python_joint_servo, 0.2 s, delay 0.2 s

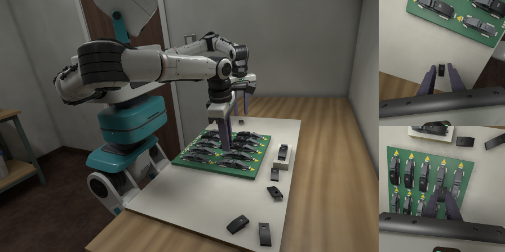R joints 105 27 -107 97 -75 70 66, 460 -60 82, 0 15 -99, 0 -99 -15, 20. L joints 111 57 -114 112 99 -80 -11, 426 269 79, 0 -1 -100, -89 -45 0, 33. Torso joints 302. Base. Camera 667 -684 426, -44 82 -37, 89 43 -12
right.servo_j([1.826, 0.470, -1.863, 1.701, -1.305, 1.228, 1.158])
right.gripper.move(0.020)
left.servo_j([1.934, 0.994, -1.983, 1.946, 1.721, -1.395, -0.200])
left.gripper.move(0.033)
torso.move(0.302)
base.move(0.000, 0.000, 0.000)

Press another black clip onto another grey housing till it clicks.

right.servo_j([1.797, 0.438, -1.865, 1.674, -1.319, 1.190, 1.206])
right.gripper.move(0.000)
left.servo_j([1.907, 1.077, -1.994, 1.961, 1.677, -1.394, -0.461])
